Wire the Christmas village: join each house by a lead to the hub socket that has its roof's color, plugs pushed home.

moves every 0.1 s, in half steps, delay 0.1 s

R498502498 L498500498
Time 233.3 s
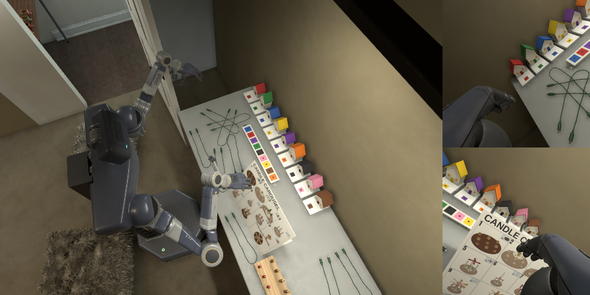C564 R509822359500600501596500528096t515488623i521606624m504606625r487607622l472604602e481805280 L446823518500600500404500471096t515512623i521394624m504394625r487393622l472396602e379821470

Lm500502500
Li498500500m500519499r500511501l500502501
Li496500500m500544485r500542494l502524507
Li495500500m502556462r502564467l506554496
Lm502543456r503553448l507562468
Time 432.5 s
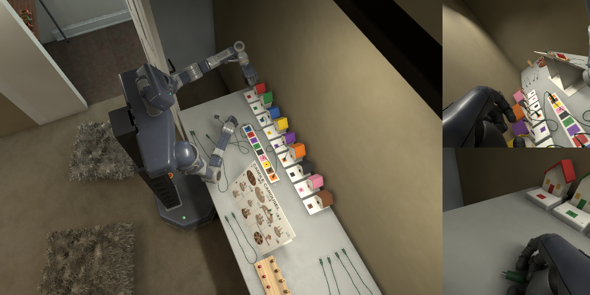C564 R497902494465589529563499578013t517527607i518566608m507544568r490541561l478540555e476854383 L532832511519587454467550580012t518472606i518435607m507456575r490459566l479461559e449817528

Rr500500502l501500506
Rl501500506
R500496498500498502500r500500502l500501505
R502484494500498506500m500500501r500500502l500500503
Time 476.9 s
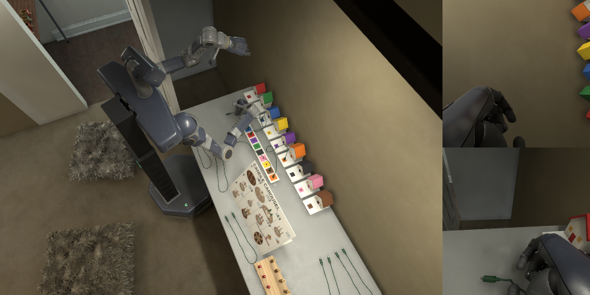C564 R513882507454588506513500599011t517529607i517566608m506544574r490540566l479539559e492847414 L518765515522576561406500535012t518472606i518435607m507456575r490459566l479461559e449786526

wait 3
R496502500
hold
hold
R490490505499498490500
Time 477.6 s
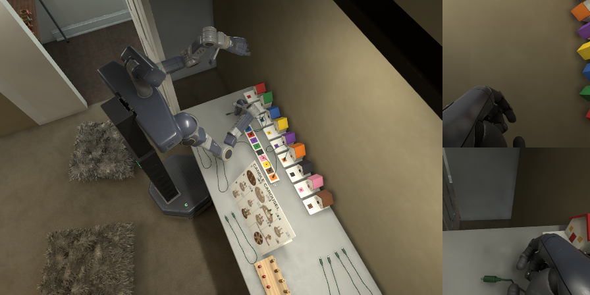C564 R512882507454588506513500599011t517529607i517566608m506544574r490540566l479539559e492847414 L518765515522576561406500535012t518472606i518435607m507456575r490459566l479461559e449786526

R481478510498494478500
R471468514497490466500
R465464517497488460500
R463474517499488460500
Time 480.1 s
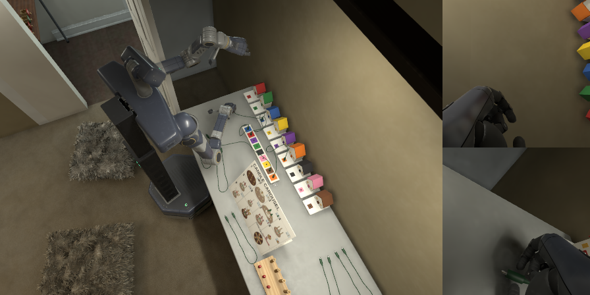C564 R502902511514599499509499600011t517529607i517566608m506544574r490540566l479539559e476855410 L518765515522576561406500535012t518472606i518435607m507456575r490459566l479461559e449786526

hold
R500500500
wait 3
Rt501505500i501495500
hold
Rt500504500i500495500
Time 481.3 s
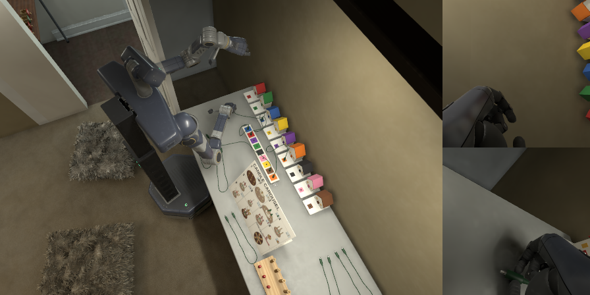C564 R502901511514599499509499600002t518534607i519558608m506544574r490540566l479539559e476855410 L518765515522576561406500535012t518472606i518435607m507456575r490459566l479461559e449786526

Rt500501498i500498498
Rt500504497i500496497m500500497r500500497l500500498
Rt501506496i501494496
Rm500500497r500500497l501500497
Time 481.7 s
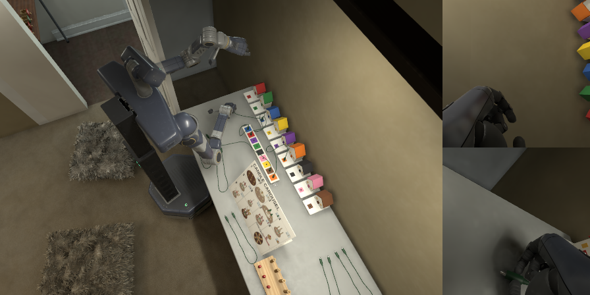C564 R502901511514599499509499600001t517534606i519557607m506544573r490540565l479539558e476855410 L518765515522576561406500535012t518472606i518435607m507456575r490459566l479461559e449786526

Rt500506498i501493497m500500497r500500497
Rt500506498m500500497r500500497l501501498
Rm500500497r500500497l500500498
Rm500500497r500500497l500500498
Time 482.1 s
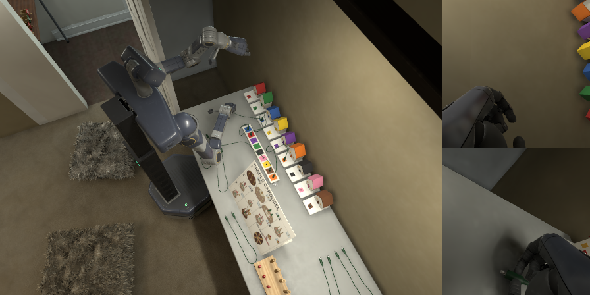C564 R502902511514599499509499600001t518535606i519556608m507544569r490540561l479540556e476855410 L518765515522576561406500535012t518472606i518435607m507456575r490459566l479461559e449786526

R500484500500500498500
R500456500m500500497r500501497l500501498
R504434504507492489500
R515426507518478473500m500500497l500501498
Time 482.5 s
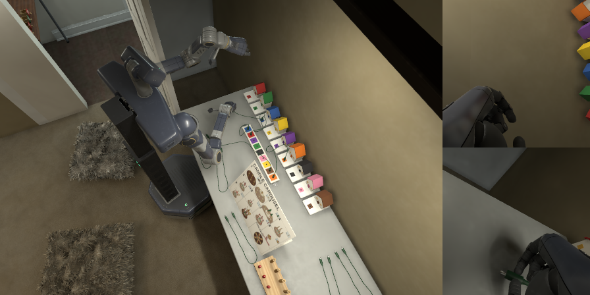C564 R503895512516599500508499600001t518535606i519556608m507544566r490540558l479540553e477854410 L518765515522576561406500535012t518472606i518435607m507456575r490459566l479461559e449786526

R525434510525468462500e500500476
R531446516527464460500m500501498r499501499l500501499
R538458519525464460500
R540468523525462462500
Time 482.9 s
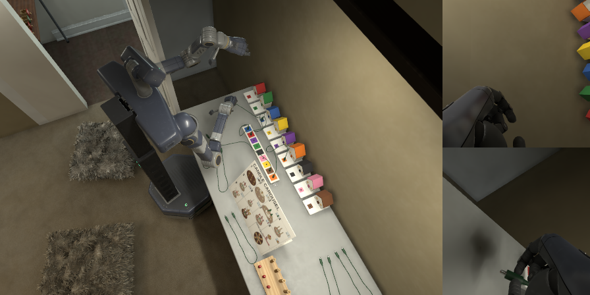C564 R510881515539589524482482597001t518535606i519556608m507545563r490541557l478541552e477854404 L518765515522576561406500535012t518472606i518435607m507456575r490459566l479461559e449786526

R542476531523462462500r500501499
R549478538521464460500
R558480550513472459500
R563478563505484458500
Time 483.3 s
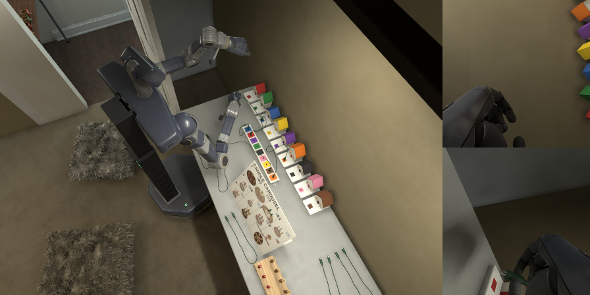C564 R521874523554569549451479585001t518535606i519556608m507545563r490542556l478542551e494846403 L518765515522576561406500535012t518472606i518435607m507456575r490459566l479461559e449786527

R556480572499498464500
R546486571492512473500
R535498564486520479500
R528510556483526483500
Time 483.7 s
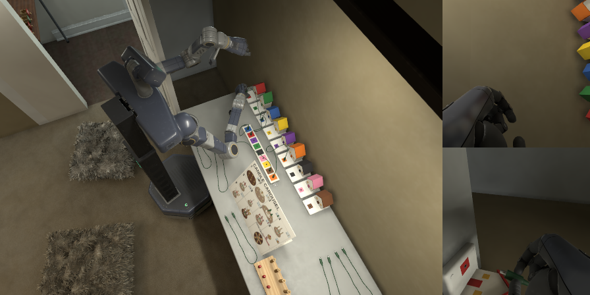C564 R534870538569556545449494586001t518535606i519556608m507545563r490542556l478542551e497842420 L518765515522576561406500535012t518472606i518435607m507456575r490459566l479461559e449786526

R519522541485526489500
R508532521492518495500
R503530508
R498516500500504498500
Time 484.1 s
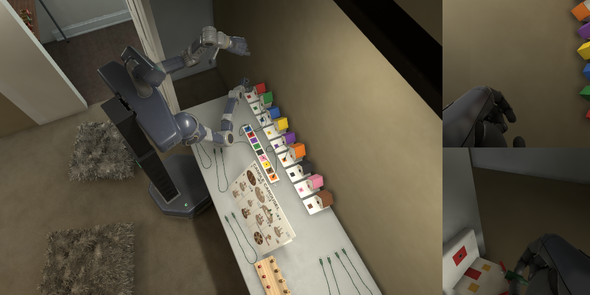C564 R539875546578555530461505592001t518535606i519556608m507545563r490542556l478542551e493842432 L518765516522576561406500535012t518472606i518435607m507456575r490459566l479461559e449786526

hold
R496502498
hold
hold
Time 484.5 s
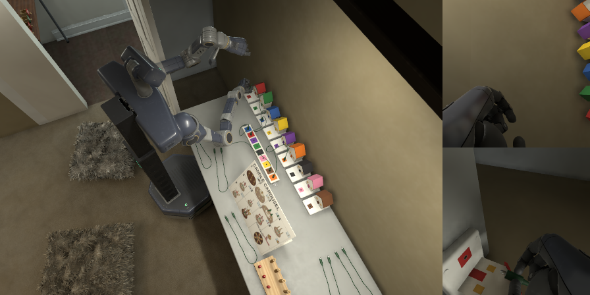C564 R539876546579554529463505593001t518535606i519556608m507545563r490542556l478542551e492843432 L518765515522576561406500535012t518472606i518435607m507456575r490459566l479461559e449786526

R500514500498500500500
R500534500
R500550500498500500500
R500560500498500500500
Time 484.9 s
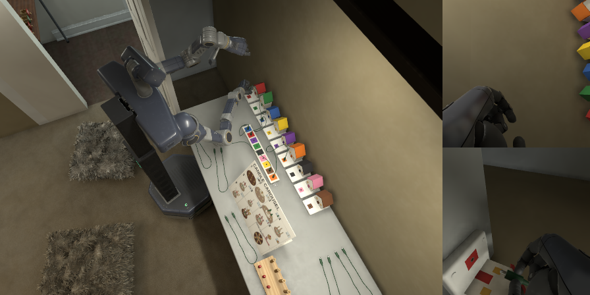C564 R539882546579555528463507593001t518535606i519556608m507545563r490542556l478542551e491843433 L518765515522576561406500535012t518472606i518435607m507456575r490459566l479461559e449786526

R498554500498498500500
R496538500
R498520500
R498510498
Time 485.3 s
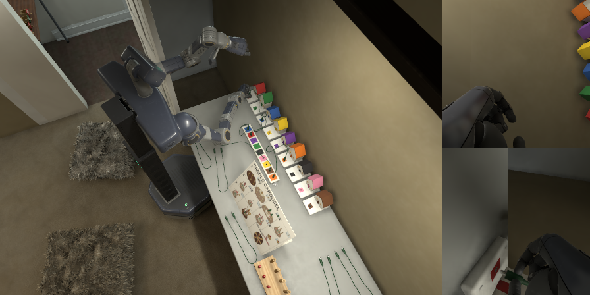C564 R539891546579555528462507592001t518535606i519556608m507545563r490542556l478542551e489843435 L518765515522576561406500535012t518472606i518435607m507456575r490459566l479461559e449786526

hold
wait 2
R498500502
R500502502
R500506500
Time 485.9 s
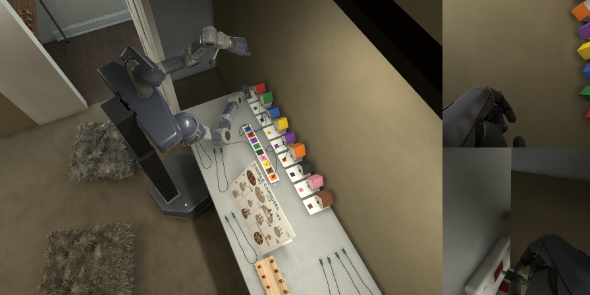C564 R539891546579555528462507592001t518535606i519556608m507545563r490542556l478542551e489843436 L518765515522576561406500535012t518472606i518435607m507456575r490459566l479461559e449786526

R498508500
R498508500
R498506498
R498506498
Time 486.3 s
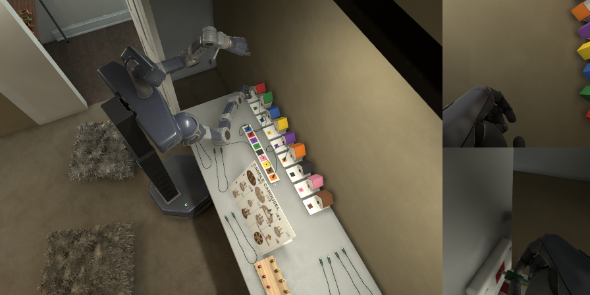C564 R540892546579555528462507592001t518535606i519556608m507545563r490542556l478542551e489843436 L518765515522576561406500535012t518472606i518435607m507456575r490459566l479461559e449786526

hold
Rt500505498i501493496r500501500
hold
hold
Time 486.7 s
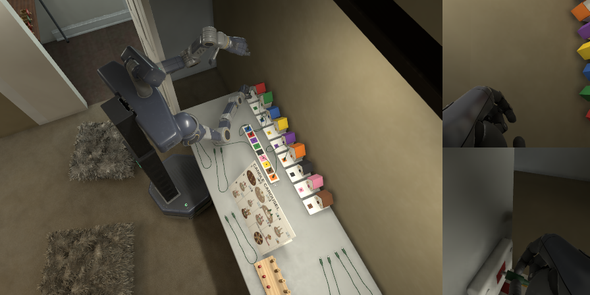C564 R539892546579555528462507592001t517535606i519556608m507545563r490543556l478542551e489843436 L518765515522576561406500535012t518472606i518435607m507456575r490459566l479461559e449786526

hold
R498502496499500512500
R496502496498500524500
R496502494498500528500
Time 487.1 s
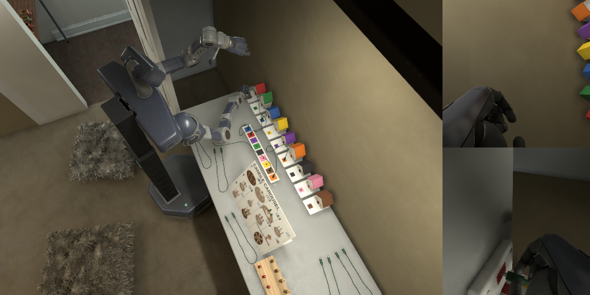C564 R539892546575560528462505592001t517535606i519556608m507545563r490543556l478542551e493840436 L517765515522576561406500535012t518472606i518435607m507456575r490459566l479461559e449786526

R496504494498498528500
R496504494498498524500
R496504496499500516500
R496504498499500508500
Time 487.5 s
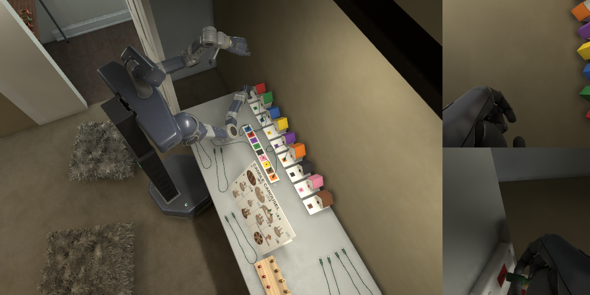C564 R538893545563573528460499592001t516535606i518557608m507545563r490543556l478542551e500835436 L518765515522576561406500535012t518472606i518435607m507456575r490459566l479461559e449786526

Rt502507497i502492496
R496502498500500502500
hold
hold
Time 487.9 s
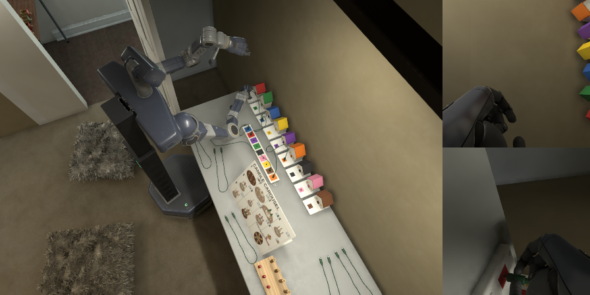C564 R538893545561575528460498592001t517535606i519557609m507545563r490543556l478542551e500834436 L518765515522576561406500535012t518472606i518435607m507456575r490459566l479461559e449786526

Rt502510495i501489494m500500501
Rt503519489i503481487m500500502r500499501l500500501
R498502500t505527481i506474479
R498502500502500500500t505528480i507474477m499500500
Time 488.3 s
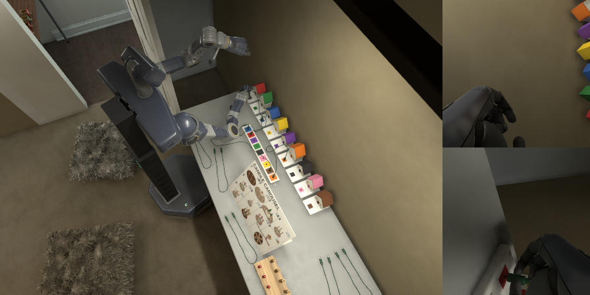C564 R538893545561575528460498592001t516535606i518557609m507545564r490543557l478542552e500834436 L518765515522576561406500535012t518472606i518435607m507456575r490459566l479461559e449786526

R498506500i507473477m500500499r500501499l500500499
R498510498504500502500
R496516498504500502500
R496518498504500502500
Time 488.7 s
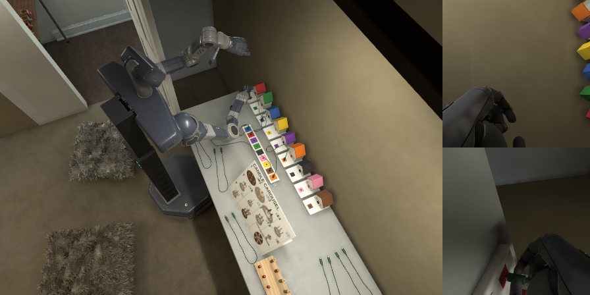C564 R538894545560574530460496592000t516536606i518557609m506545563r490543556l478542551e500834435 L518765515522576561406500535012t518472606i518435607m507456575r490459566l479461559e449786526

R496520498504500502500
R494522496504500502500
R494524496502500502500
R496526496
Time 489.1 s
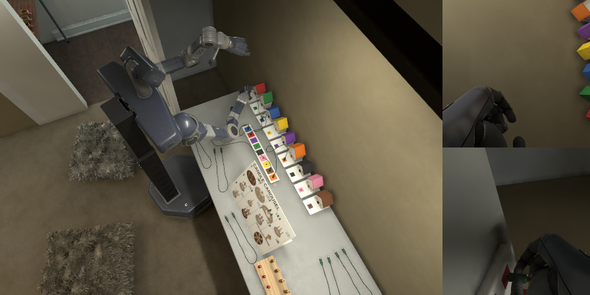C564 R538895545560573532460492591000t515536606i518557609m507545563r490543556l478542551e500835435 L517765515522576561406500535012t518472606i518435607m507456575r490459566l479461559e449786526

hold
hold
hold
R492518499
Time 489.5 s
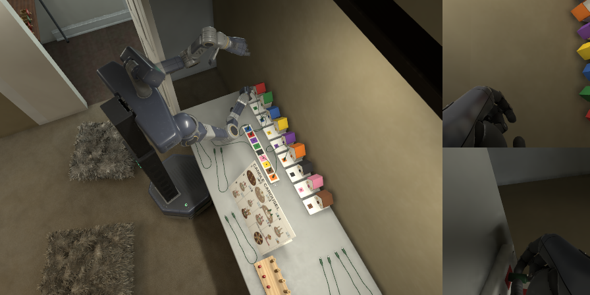C564 R538895545560573533460491591000t515536606i518557609m507545563r490543556l478542551e500835435 L517765515522576561406500535012t518472606i518435607m507456575r490459566l479461559e449786527

R490520499
R488522499
R486524499498500502500
R488524497
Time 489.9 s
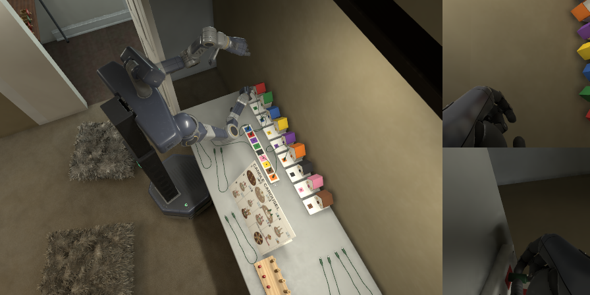C564 R538895545560573533461491591000t515536606i518557609m507545563r490543556l478542551e500835435 L518765515522576561406500535012t518472606i518435607m507456575r490459566l479461559e449786526

R490524495
R494522494
R495522492
R498522496e502494506
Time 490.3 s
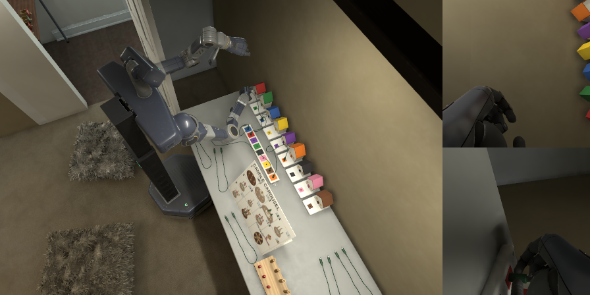C564 R538895545559573533461491591000t515536605i518557609m507545563r490543556l478542551e500835435 L517765515522576561406500535012t518472606i518435607m507456575r490459566l479461559e449786527

R498522498e503492510
R496522502e499494510
R494522504
R492522501
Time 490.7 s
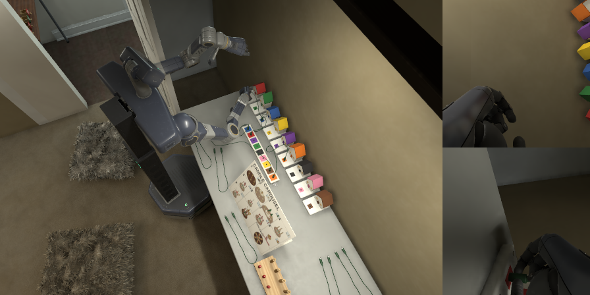C564 R538895545559573533460491591000t515536605i518557609m507545563r490543556l478542551e501833436 L517765515523576561406500535012t518472606i518435607m507456575r490459566l479461559e449786526

hold
R494522498
hold
hold
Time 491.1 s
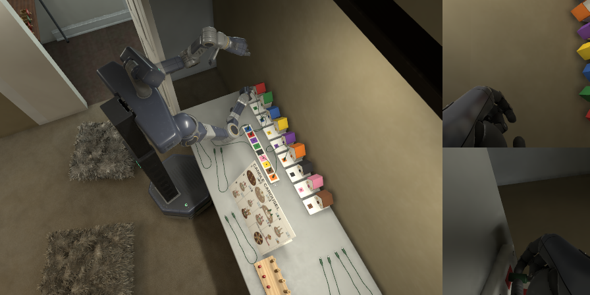C564 R538895545559573533460491591000t515536605i518557609m507545563r490543556l478542551e501834435 L517765515522576561406500535012t518472606i518435607m507456575r490459566l479461559e449786527

hold
R492516499t507527481
R492508499t505520488i505479484m500499502r500499502l501500501
R494506498t504506498i502495494m500499507r500499504l501499503
R494504498t502493501i499507498r500496507l501497506
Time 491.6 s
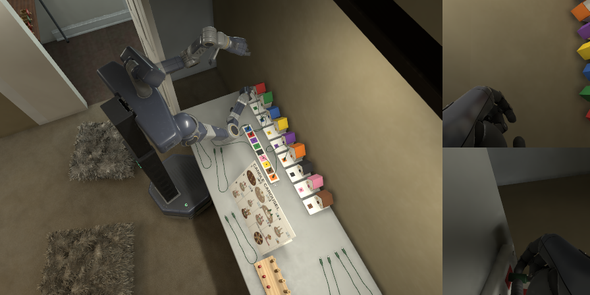C564 R538895545559574532461491591000t515536606i518557609m507544564r490543557l478541551e501834435 L518765516522576561406500535012t518472606i518435607m507456575r490459566l479461559e449786527

R490502499t503491502i499509498m500500506r500498508l501498507
R488496497t502489503i498510500m500500504r500499507
R479480492t500495500i499505500m500499504r499501506
R469464484t500499499i500501500m500500504r499500505l500500501
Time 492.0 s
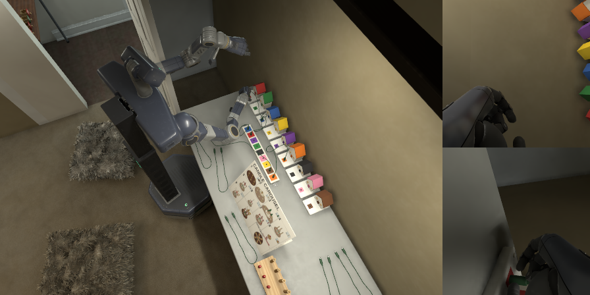C564 R536895544559574532460492591013t518527608i517567607m507544571r490540565l479539559e500836432 L518765515522576561406500535012t518472606i518435607m507456575r490459566l479461559e449786527

R456450475i500499500r500500501
R450444470r500500499
R454450471t500501500
R460460477
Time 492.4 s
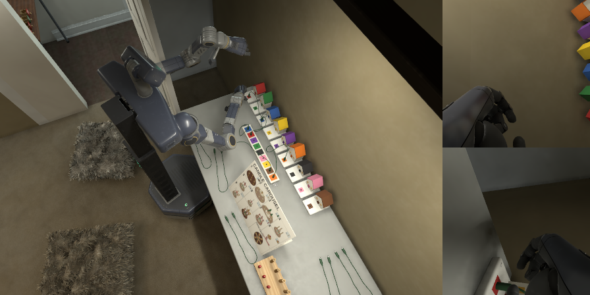C564 R527884539559574533460491591013t518527606i517567607m507544575r490540567l479539559e494844422 L518765515522576561406500535012t518472606i518435607m507456575r490459566l479461559e449786526

R471474484r500500499
R481484489
R490494495
hold
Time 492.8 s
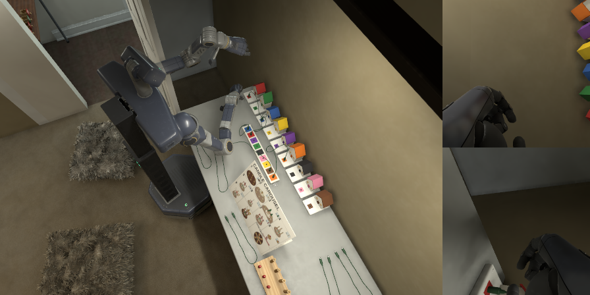C564 R522878536559574532460491591012t518528607i517566607m507544575r490540566l479539559e492846420 L518765515522576561406500535012t518472606i518435607m507456575r490459566l479461559e449786526

hold
hold
R498500500
R498496500500502502500
R502480496503508514500t500503499i501497499m500500499r500500499
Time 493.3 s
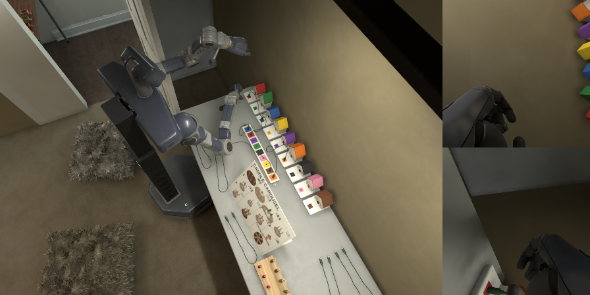C564 R521878536558575532461491592012t518528607i517566607m507544575r490540566l479539559e492846420 L518765515522576561406500535012t518472606i518435607m507456575r490459566l479461559e449786526

R504462494506516530500t499500500i500500501r501500500
R505446492509526543500t500504499i501496499m500500498r500500499l500500499
R505438490512534549500t500499500i500501500m499500500r500500501l500500501
R503442490516540549500
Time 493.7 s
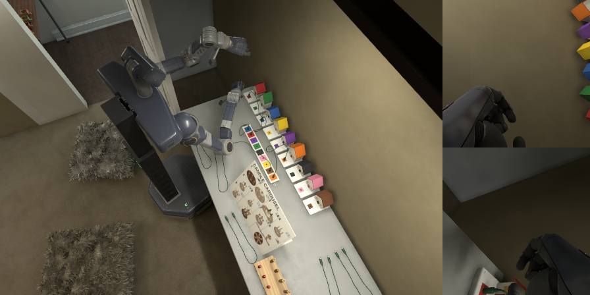C564 R522867534540587529483476596009t518530606i518564607m506544573r490540566l478539559e492846421 L518765515522576561406500535012t518472606i518435607m507456575r490459566l479461559e449786526

R497452492516544547500i499502501m500500501l500500501
R494462494515548543500
R492468497515550539500r500500499
R490476499513550537500
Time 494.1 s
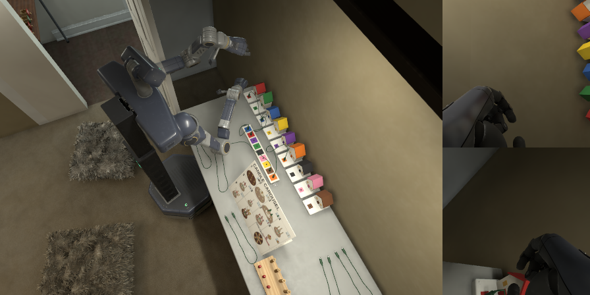C564 R521858533520593530526465590011t518529606i517566608m506544574r490540567l478539560e487848423 L518765515522576561406500535012t518472606i518435607m507456575r490459566l479461559e449786526

R486484499513550537500
R480492502511552535500
R478498502511552535500e488498525
R474504504511552537500
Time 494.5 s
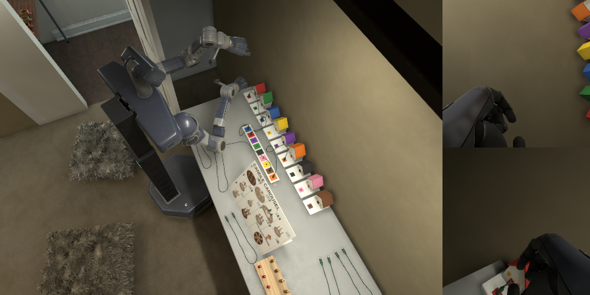C564 R517856533506594534566471569011t518529606i517566608m506544574r490540566l478539560e482850427 L518765515522576561406500535012t518472606i518435607m507456575r490459566l479461559e449786526

R472514506509552539500
R469524508509548539500
R467528509509544537500
R472528506508534531500
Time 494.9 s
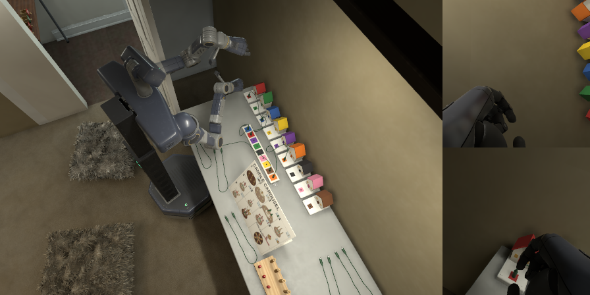C564 R510860535492591541592491539011t518529606i517566608m506544574r490540566l478539560e478850433 L518765515522576561406500535012t518472606i518435607m507456575r490459566l479461559e449786527

R480520506506522522500
R490512503503510512500
hold
hold
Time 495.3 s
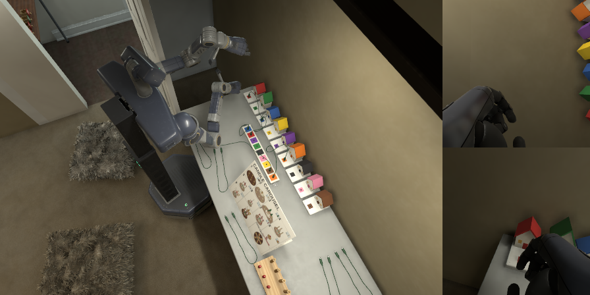C564 R507863536486588545596500529011t518529606i517566608m506544574r490540566l478539560e476850434 L518765515522576561406500535012t518472606i518435607m507456575r490459566l479461559e449786527

hold
B496497502
B490491505
B483484510
B476478513
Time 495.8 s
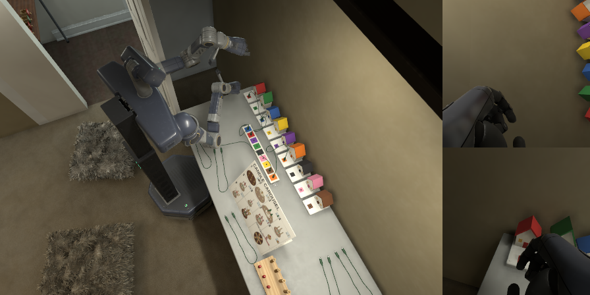C564 R506863535486589544595500530011t518529606i517566608m506544574r490540566l478539560e475850430 L516765514522577561406500534012t518472606i518435607m507456575r490459566l479461559e447786522

B469472516
B463467519
B459463522
B456459525
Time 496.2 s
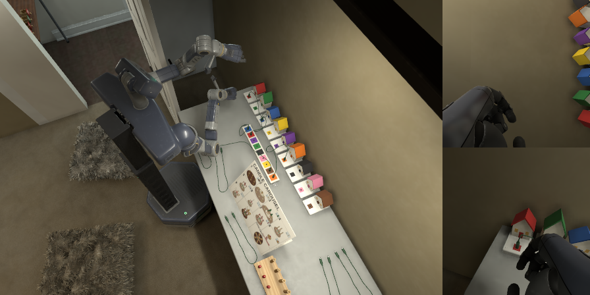C564 R498862520484589544594500535011t518529606i517566608m506544574r490540566l478539560e473850413 L509765500519576562404500529012t518472606i518435607m507456575r490459566l479461559e439786504

B454456526
B451454527
B450454527
B450454527
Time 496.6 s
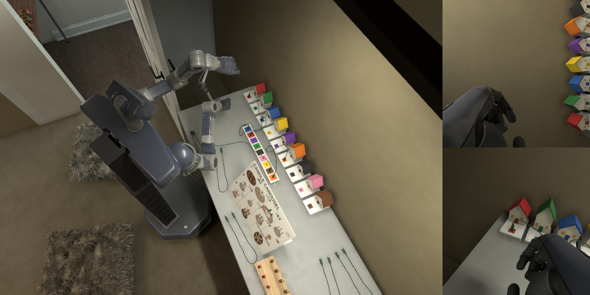C564 R488863499480589542591500543011t518529606i517566608m506544574r490540566l478539560e471850390 L501765480513576563402500521012t518472606i518435607m507456575r490459566l479461559e431786478

B452455527
B454457526
B457460524
B461464521
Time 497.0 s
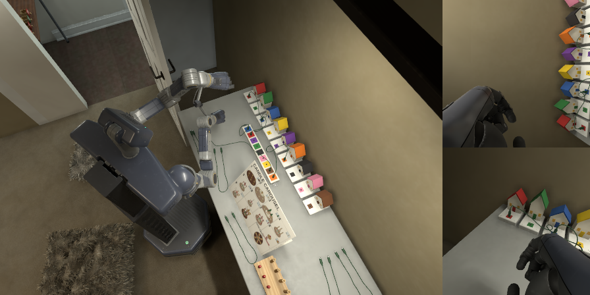C564 R479862477477588541587500550011t518529606i517566608m506544574r490540566l478539560e472850368 L494765459508576564401500513012t518472606i518435607m507456575r490459566l479461559e424786452

R498502500 B466469519
B471474516
B477479512
B484486508
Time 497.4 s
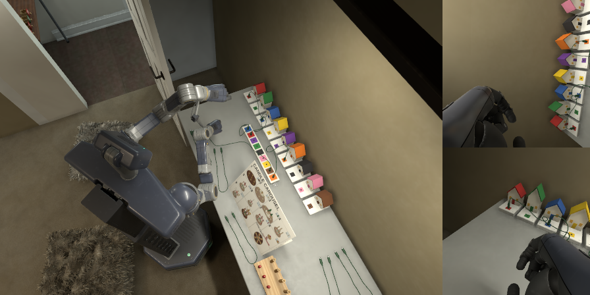C564 R474862462475588539584500554011t518529606i517566608m506544574r490540566l478539560e473850354 L490765444505576565400500508012t518472606i518435607m507456575r490459566l479461559e421786435

B492493505
hold
hold
hold
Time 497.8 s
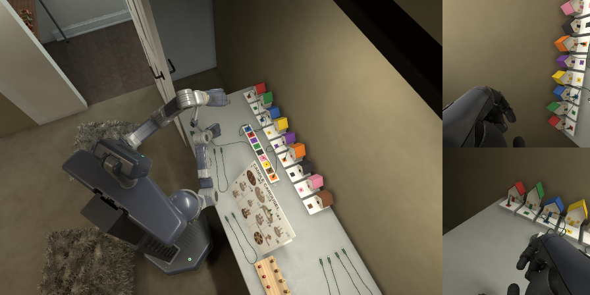C564 R473863459474588539583500555011t518529606i517566608m506544574r490540566l478539560e473850352 L489765442504576565400500506012t518472606i518435607m507456575r490459566l479461559e420786433

hold
hold
hold
hold
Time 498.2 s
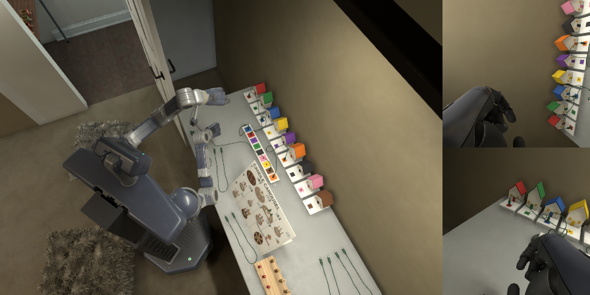C564 R473862459474588539583500555011t518529606i517566608m506544574r490540566l478539560e473850352 L489765442504576565400500506012t518472606i518435607m507456575r490459566l479461559e421786433

hold
hold
hold
R500526496
